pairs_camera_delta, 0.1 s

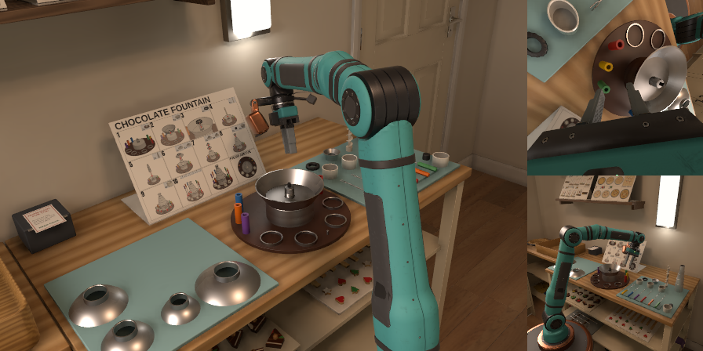R 78 -76 1386, 16 98 9, 22 5 -97, 40. Camera 729, -5 -88 -47

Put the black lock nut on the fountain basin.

position x=+29 y=-8 z=+48 rotation rx=+7.5 ry=-8.8 rz=-1.4 grip=+22
